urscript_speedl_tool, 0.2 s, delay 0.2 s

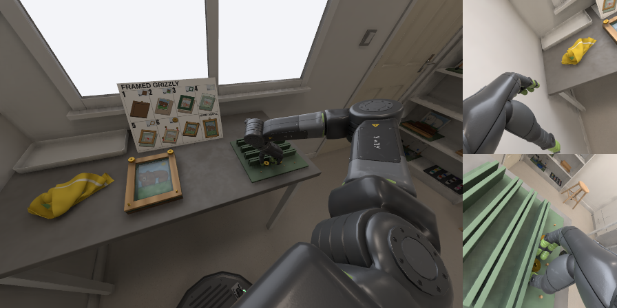R 194 511 465, 0 100 0, 96 0 27, 31, tips 15 24 124, 24 69 125, 6 70 125, -10 40 66, -21 39 60. L -480 190 -115, 0 100 0, 59 0 -81, 96, tips 15 12 123, 21 -106 124, 4 -106 125, -13 -107 122, -28 -104 102. Base. Head -36 41. Camera 539, 4 71 71, 100 -6 0

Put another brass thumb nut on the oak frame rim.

speedl(in_tool([0.000, -0.001, 0.003, 0.00, 0.00, 0.00]), a=5) # right
rq_move(185) # right
set_thumb([0.001, 0.017, 0.000]) # right
set_index([0.000, -0.012, 0.003]) # right
set_middle([0.000, -0.018, 0.000]) # right
set_ring([0.000, 0.000, 0.000]) # right
set_little([0.000, 0.000, 0.000]) # right
speedl(in_tool([0.000, 0.000, 0.000, 0.00, 0.00, 0.00]), a=5) # left
rq_move(0) # left
set_thumb([0.000, 0.000, 0.000]) # left
set_index([0.000, 0.000, 0.000]) # left
set_middle([0.000, 0.000, 0.000]) # left
set_ring([0.000, 0.000, 0.000]) # left
set_little([0.000, 0.000, 0.000]) # left
set_base([0.000, 0.000, 0.00])
set_head([0.00, 0.00])
